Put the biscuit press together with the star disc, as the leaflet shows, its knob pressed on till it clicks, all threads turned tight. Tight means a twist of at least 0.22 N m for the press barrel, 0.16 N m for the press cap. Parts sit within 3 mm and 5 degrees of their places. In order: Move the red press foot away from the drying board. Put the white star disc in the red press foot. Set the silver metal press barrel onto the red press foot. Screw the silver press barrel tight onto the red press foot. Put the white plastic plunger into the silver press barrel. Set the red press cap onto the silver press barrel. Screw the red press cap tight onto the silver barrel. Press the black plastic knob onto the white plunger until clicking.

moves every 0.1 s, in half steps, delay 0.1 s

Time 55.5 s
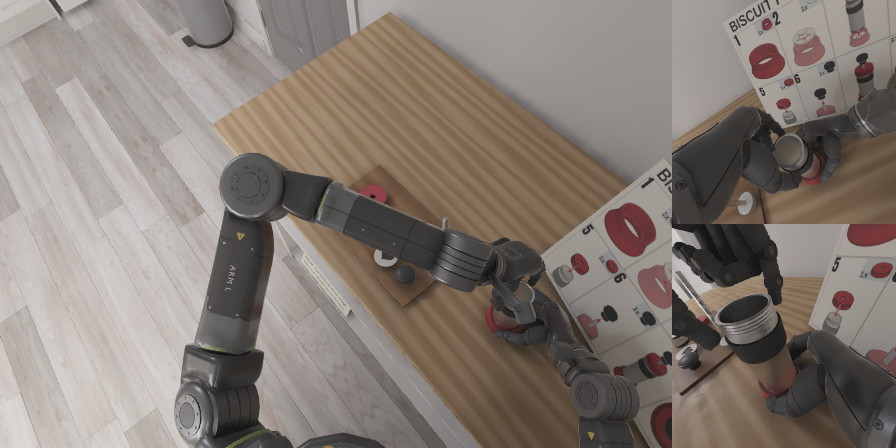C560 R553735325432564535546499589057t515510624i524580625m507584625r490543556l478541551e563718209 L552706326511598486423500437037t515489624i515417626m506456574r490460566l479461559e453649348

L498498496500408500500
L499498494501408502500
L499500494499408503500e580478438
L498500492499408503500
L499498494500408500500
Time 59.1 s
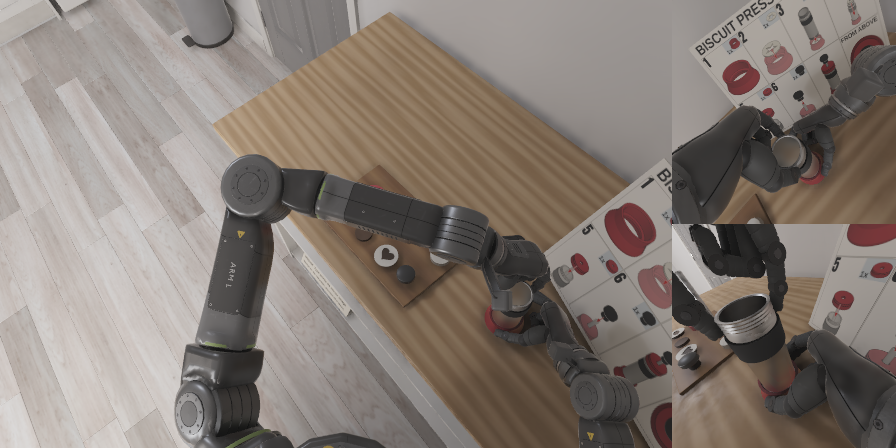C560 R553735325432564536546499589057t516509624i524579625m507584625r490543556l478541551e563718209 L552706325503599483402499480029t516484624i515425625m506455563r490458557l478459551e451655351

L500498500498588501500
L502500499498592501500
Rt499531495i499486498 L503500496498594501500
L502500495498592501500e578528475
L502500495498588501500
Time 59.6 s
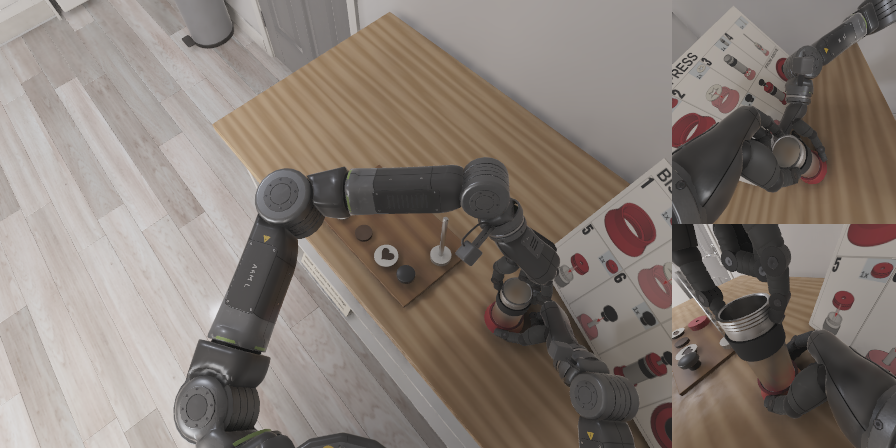C560 R553735325432564536546499589057t517510625i524580625m507584625r490543556l478541551e563718209 L552706326489599487422500562029t516484624i514425625m506455563r490458556l478459551e464670352

L500498496499584503500
L500500496499568503500
Rt498530495i498485498 L500498496499548503500
L498498496501534502500t497478495r500499500
L498498496501528502500
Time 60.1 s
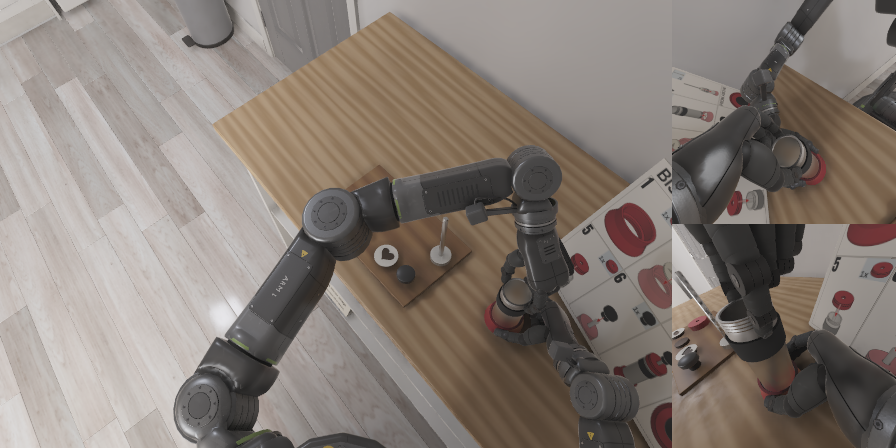C560 R553735325432564536546499589057t517510625i524580625m507584625r490543556l478541551e563718209 L553706325483598493462501592029t518484624i514425625m506455563r490458556l478459551e479673344

L498498496500518500500
Rt497530495
Lt495478495i505525494
L497498499503502501500
hold
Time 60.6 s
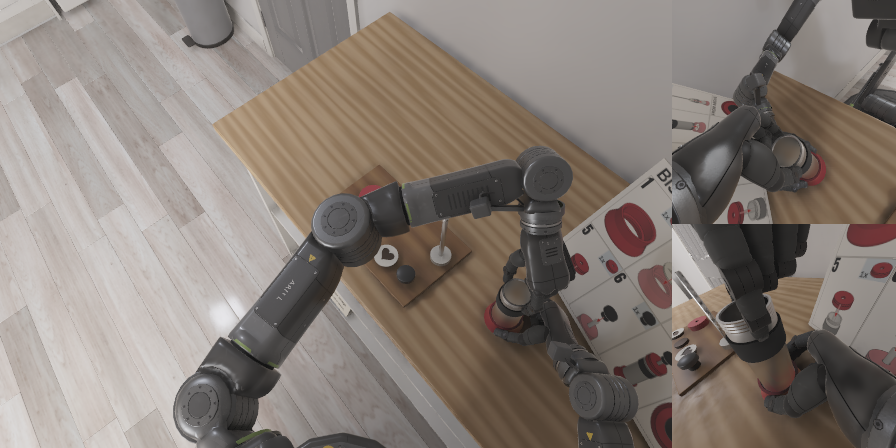C560 R553735325432564536546499589057t517510625i524580625m507584625r490543556l478541551e563718209 L552706325483598494471501596028t518484624i515425625m506455563r490457556l478459551e483673342

Lt494478495i504524494
Rt496530494 L499498498500506500500
L499498498500514500500
L498498496500520500500
L498498496500520500500t493478495
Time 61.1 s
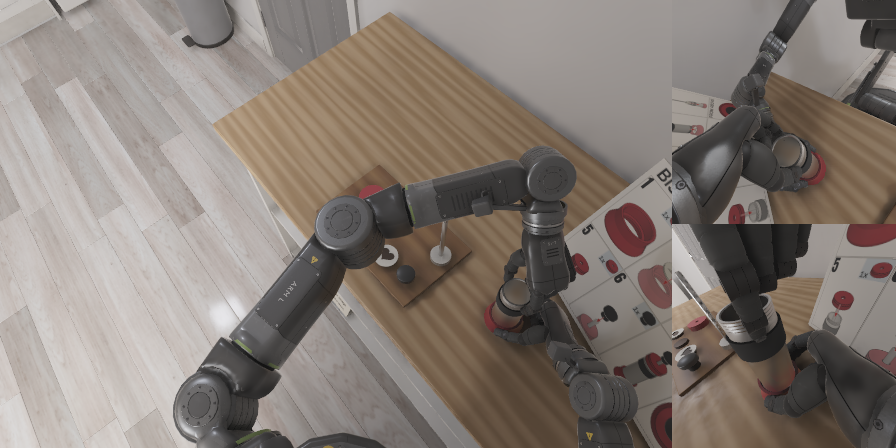C560 R553735325432564536546499589057t517510625i524580625m506584625r490543556l478541551e563718209 L553706325483598495476501597028t518484624i515425625m506455563r490457556l478459551e484673341

L498498496500518500500
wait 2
Rt495530494
Lt492478495
Rt494529495i499486498 Lt494482496i503521495
Rt494527495i500487498m500487498 Lt496492499i501509499
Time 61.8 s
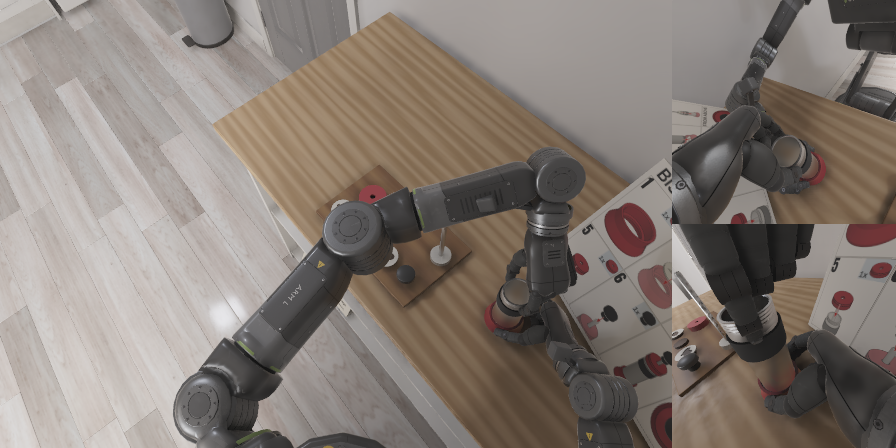C560 R553734325432564536547499588057t517510625i524580625m506584625r490543556l478541551e563718209 L553706325482598496484501599029t518484624i515425625m506455563r490457556l478459551e487673338

Rt494525496i500488498m500488498 Lt500501500i500499500
Rt494524496 L499498498502500499500
Rt495523496 Lt500502500i501499500
Rt496522497i499489499 L497498499501498502500t500503500i501499500
Rm499488498 L497496499t500505500i501497500m500500501e502492495
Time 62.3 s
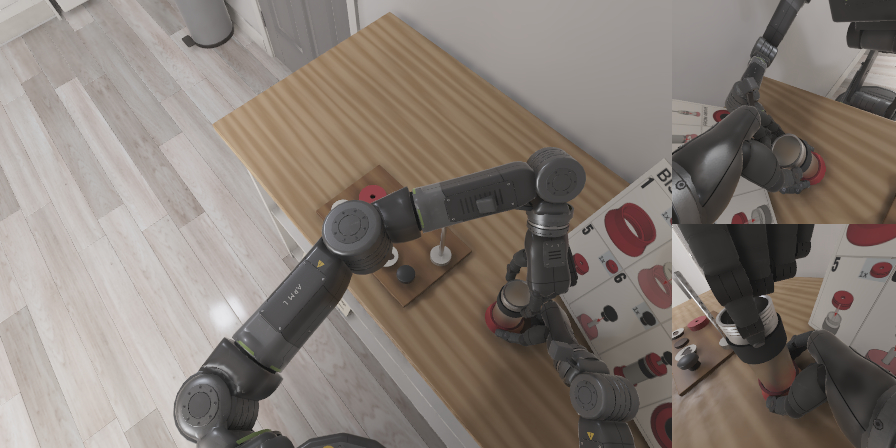C560 R553735325432564536546500589057t514510624i525580625m507585625r490543556l478541551e563718209 L553706325482598497483500599033t518486624i515420625m506455563r490457556l478459551e487673338

L499486498498490505500t499504500i501496500m500501505r500500503l501502503
L500470500497478511500t498502500m500500506r500502506l500502505
L497460506494460519500i500499500m500500506r500501504l500501504
Rt498521498 L490456515492444523500t498500500m500500506r500502506l500500502
L480462527489436522500m500501505l500500502
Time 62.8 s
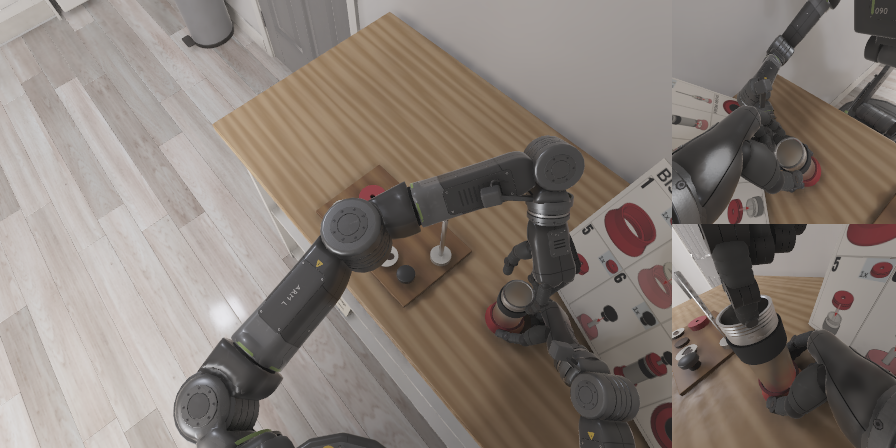C560 R553734325432564535546500589057t514510624i525580625m507585625r490543556l478541551e563718209 L552700326474596490464500593038t516489624i515417625m506456569r490458561l478460555e487670338

L471466534487434518500r500502503e436492549
L463474541486432517500m500500502r500500502e416492555
Rt499522497i498490499m499489499 L458478544485432515500l500500502
L454482548483432511500
L452482549484432509500
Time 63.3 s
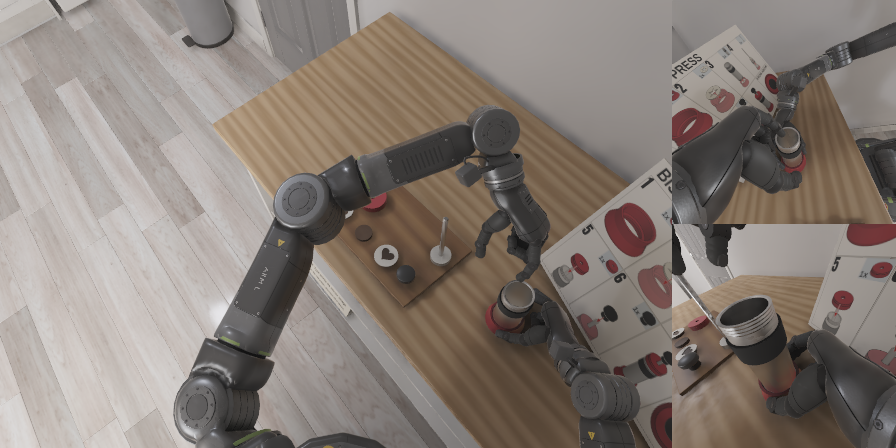C560 R553734325432564535546500589058t514509624i524580625m507584625r490543556l478541551e563718209 L543693336475588459414500552037t515489624i515417625m506456574r490459566l478461558e463669352

Rt500522497 L448484551483432507500l501500501
L447486552482430505500
L446488551483432502500e377508517
L444490551484432500500e379508508
L442490552483432498500
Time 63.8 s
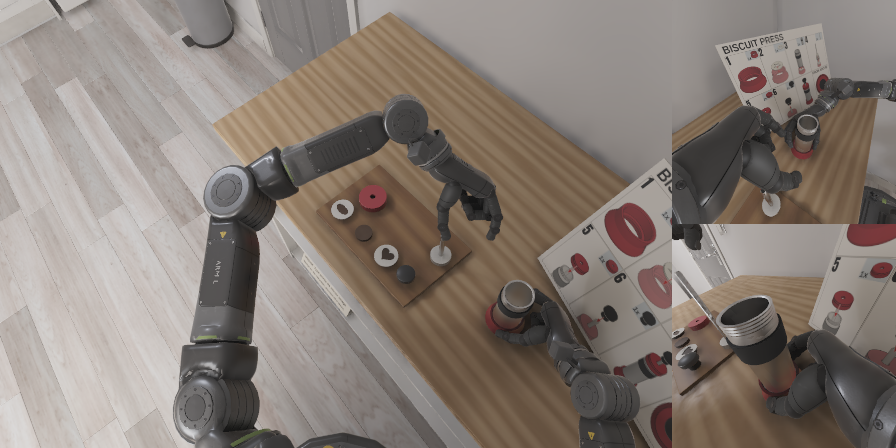C560 R553734325432564535546500589058t514509624i524580626m507585626r490543556l478541551e563718209 L532690348501580440400500499038t515489624i515417625m506456574r490459566l479461559e438671358

L441490551483430498500
L444492547484432495500
L445492546484432493500
Rt501521497 L449496544486432492500
L451498540488434491500
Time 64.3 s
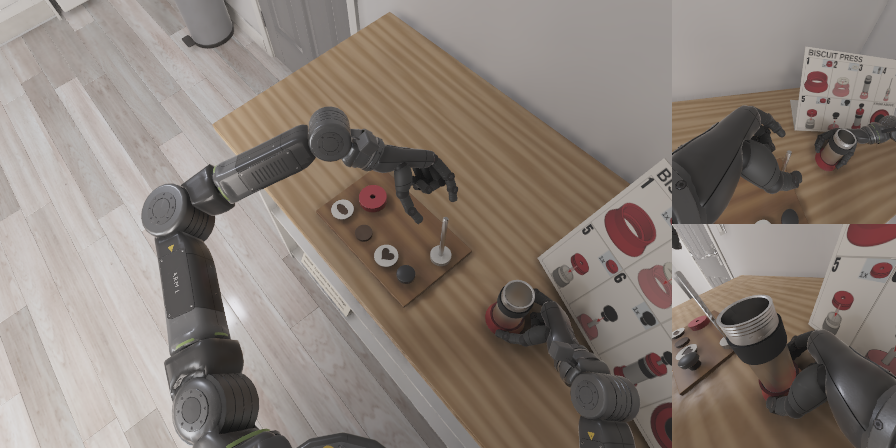C560 R553734325432564535546499589058t514509624i524580626m507585626r490543556l478541551e563718209 L517688363545569444422500437038t515489624i515417625m506456574r490459566l479461559e404678354

L470504524491450491500
L490512508494468494500
L503512496496484497500
hold
L501498497
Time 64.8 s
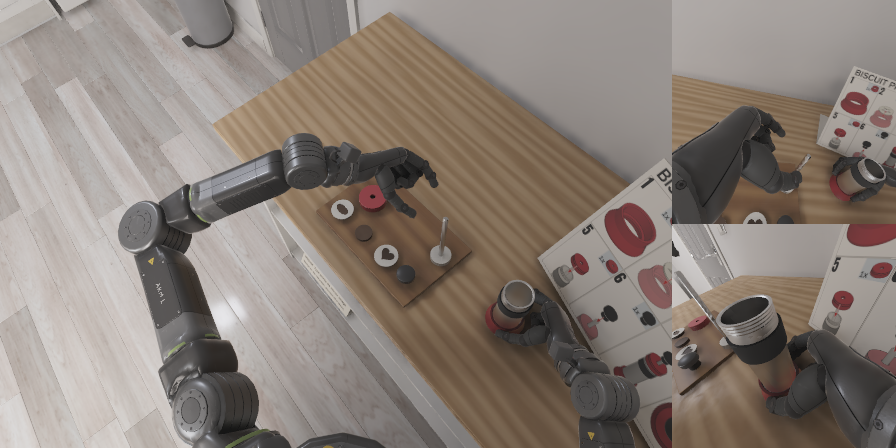C560 R553735325432564536546499589058t515509624i524580626m507585626r490543556l478541551e563718209 L515690366562564455442500419038t515489624i515417625m506456574r490459566l479461559e397682351

hold
hold
Rt502522498
hold
hold
L500498496
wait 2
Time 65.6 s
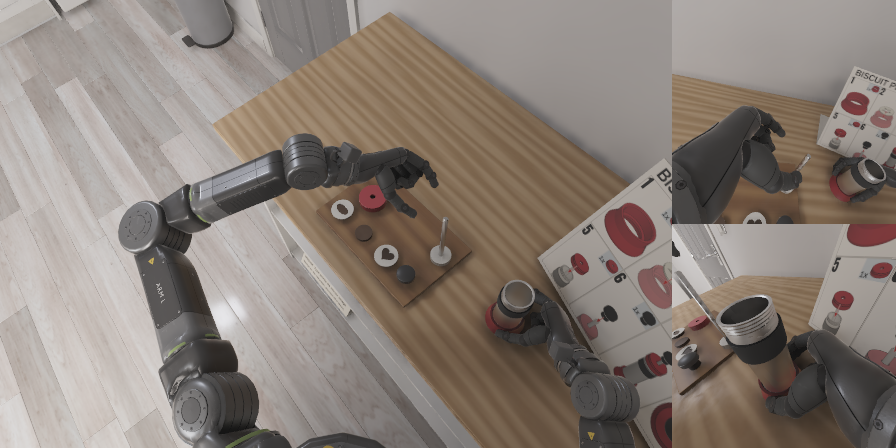C560 R553735325432564536546499589058t515509624i524580626m507585626r490543556l478541551e563718209 L515690366562564455442499419038t515489624i515417625m506456574r490459566l479461559e397682351

hold
L513512486t500496500i500504500
L528526476502500499500t500490500i500510500
L535534472t500488500i500512500
L535532472t500489500i500511500
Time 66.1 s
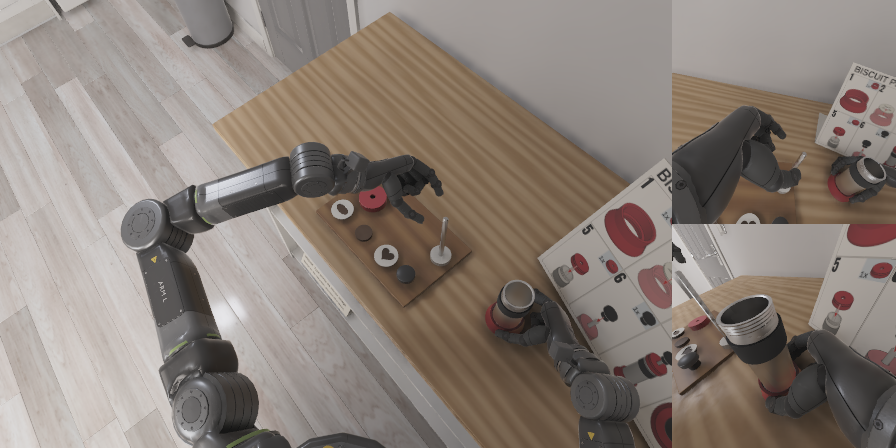C560 R554735325432564536546499589058t515509624i524580626m507585626r490543556l478541551e563718209 L518693364562564455442500419028t515483624i515423626m506456574r490459566l479461559e398682351

L528526476t500498499i500504499
L522520481t501492498i501510498m500500498r500500498l500500499
L512510489500498500500t500498500i500501500m499500500r500501500l500501500
Lt500497500i500503500
Lt501491498i501509498m500500498r500500498l500500498
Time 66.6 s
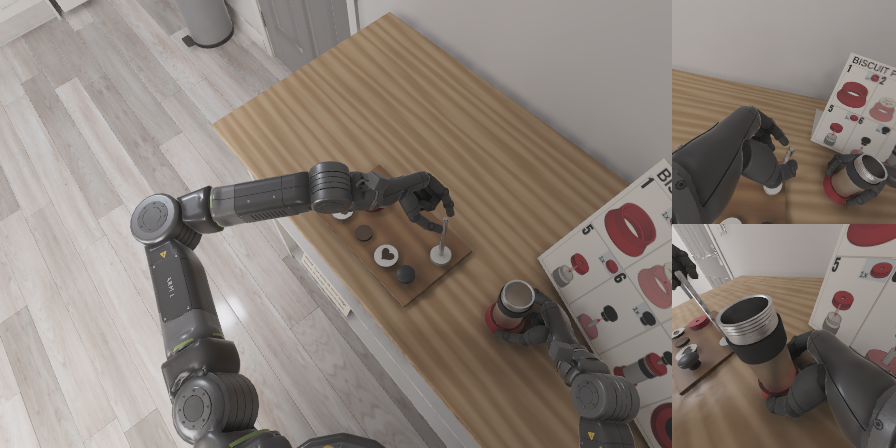C560 R554735325432564536546499589058t515509624i524580626m507584626r490543556l478541551e563718209 L524699360563564456442500418013t516474624i516434625m506456573r490460565l479461559e402681353

Lt500501500i499500500m500500501r500500501l500500501
Li499496501
Lt499501502i499499502m500500502
L500498496500502500500i500502501
Li500505500
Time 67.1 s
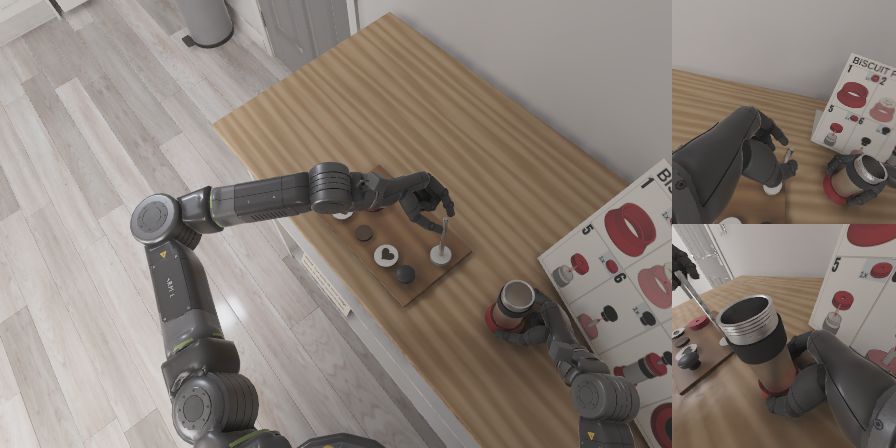C560 R554735325432564536546499589058t515509624i524580626m507584626r490543556l478541551e563718209 L524699359563564456442500418012t515473624i515435626m506456574r490460566l479461560e402681353

L499498498500504500500t500494500i501506500
Lt500494500i501506500
Li501506500
L501498497503502501500t500495500i500506500
Lt500497500i500506500
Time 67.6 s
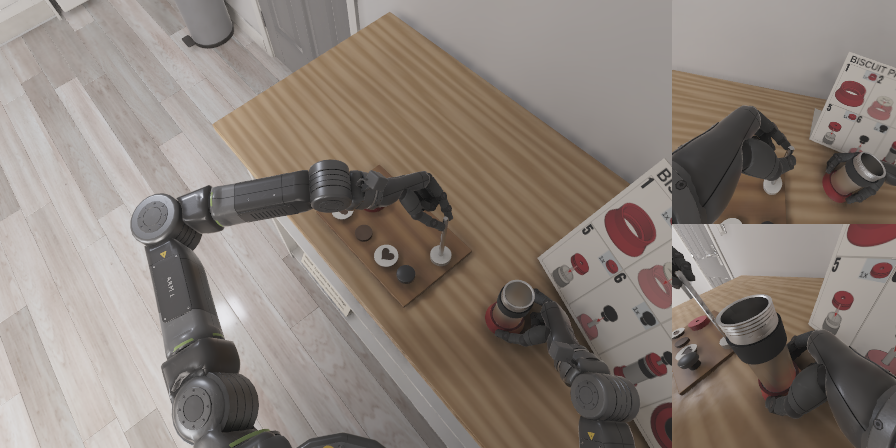C560 R553735325432564536546499589058t515509624i524580626m507584626r490543556l478541551e563718209 L524699359562564454440500420001t515466625i516443626m506456574r490460566l479461560e402681353

L501498497500504500500t500496498i500504498r500500499l500500499
Lt500492497i501508496m500500497r500500497l500499498
Lt501490496i502508496l501500497
Li502509497m500500497r500500497l501499497
Lm500500497r500500497
